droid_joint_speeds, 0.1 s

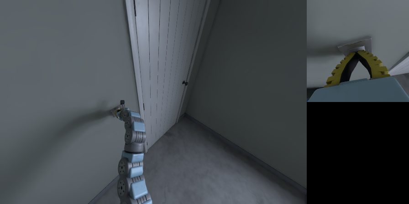R joints 27 12 -28 20 -7 -26 -44, 863 139 298, 73 47 -50, 54 -84 0, 0. Torso joints 503. Base. Camera 301 -17 878, 72 -15 -68, -20 -98 0

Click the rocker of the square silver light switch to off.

[-0.17, -0.01, 0.03, 0.09, -0.21, -0.12, 0.07, 1.00, 0.000, 0.000, 0.000, 0.00]
